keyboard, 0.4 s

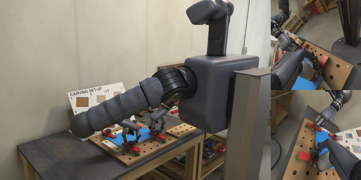R 127 575 1205, 0 100 -1, -92 0 -39, 25, tips 15 26 124, 24 65 125, 6 66 125, -10 41 57, -22 41 51. L -23 575 1071, -1 100 0, -96 0 -28, 25, tips 15 -27 124, 24 -66 125, 6 -68 125, -10 -41 57, -21 -41 52. Base. Camera 628, 0 26 96, 100 0 0

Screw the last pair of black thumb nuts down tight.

R> w1 e43 x15 ring -1 1 -1 little 0 1 -1 L> s1 e43 x15 ring -1 -1 -1 little 0 -1 -1
